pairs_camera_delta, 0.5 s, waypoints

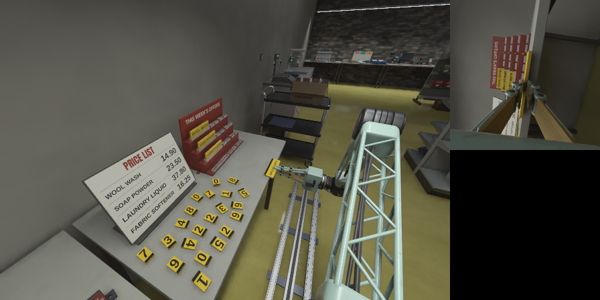R 333 122 1100, -89 -24 38, 0 85 53, 8. Base. Head -23 32. Camera 689, 0 -85 -53

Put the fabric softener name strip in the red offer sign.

position x=+1 y=-13 z=-9 rotation rx=+0.2 ry=-0.7 rz=-1.9 grip=-2
